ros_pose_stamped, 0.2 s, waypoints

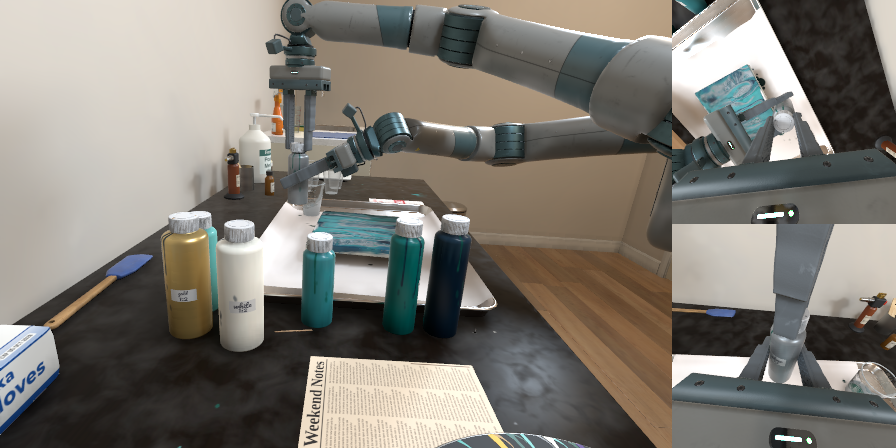R 765 327 145, 69 56 -47, 63 -78 0, 45. L 750 314 229, 0 0 -100, 91 41 -1, 35. Camera 36 850 325, 70 -65 -30, -67 -74 5
right_pose: {position: {x: 0.7649, y: 0.3267, z: 0.1448}, orientation: {x: -0.808, y: -0.286, z: -0.485, w: 0.172}}
right_gripper: {position: 0.0449}
left_pose: {position: {x: 0.7504, y: 0.3140, z: 0.2286}, orientation: {x: -0.543, y: -0.839, z: 0.002, w: 0.001}}
left_gripper: {position: 0.0354}

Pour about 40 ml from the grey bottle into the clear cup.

right_pose: {position: {x: 0.7645, y: 0.3268, z: 0.1452}, orientation: {x: -0.807, y: -0.284, z: -0.488, w: 0.173}}
right_gripper: {position: 0.0373}
left_pose: {position: {x: 0.7504, y: 0.3140, z: 0.2302}, orientation: {x: -0.291, y: -0.957, z: 0.003, w: -0.003}}
left_gripper: {position: 0.0257}
